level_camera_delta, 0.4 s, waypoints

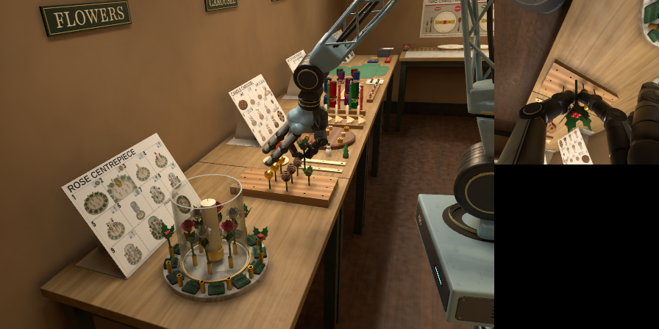R 142 467 1095, -4 95 30, -99 0 -13, 3, tips 0 -15 176, 30 116 164, 0 11 178, -30 114 166. Camera 692, -3 41 91, 100 7 0

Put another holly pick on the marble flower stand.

R466470355500498500497t500502499i500503497m500496499r500505495
